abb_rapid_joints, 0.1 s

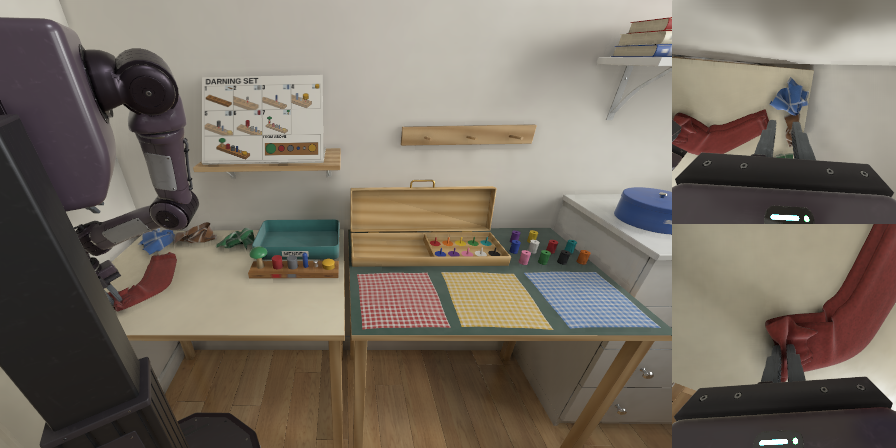R joints 14 0 -61 65 -20 -80 63, 341 35 821, 6 -20 -98, 26 -94 21, 8. L joints 7 -6 -15 99 -20 -78 95, 546 24 1059, 43 -26 -87, 75 -44 50, 22. Torso joints 944. Base. Camera -652 -230 1482, 77 -42 -48, -48 -87 -2
T_ROB_R: MoveAbsJ [14.5,0.4,-60.6,65.3,-19.7,-79.6,62.5], vmax, fine, tool0;
T_ROB_R: g_MoveTo 8.0;
T_ROB_L: MoveAbsJ [7.2,-5.9,-15.0,99.1,-19.9,-77.8,94.7], vmax, fine, tool0;
T_ROB_L: g_MoveTo 21.8;
Set_torso [944.2];
Set_base [0.0,0.0,0.0];

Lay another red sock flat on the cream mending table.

T_ROB_R: MoveAbsJ [11.5,2.2,-54.8,69.8,-23.7,-77.9,59.7], vmax, fine, tool0;
T_ROB_L: MoveAbsJ [7.2,-5.9,-15.1,99.1,-19.9,-77.8,94.8], vmax, fine, tool0;
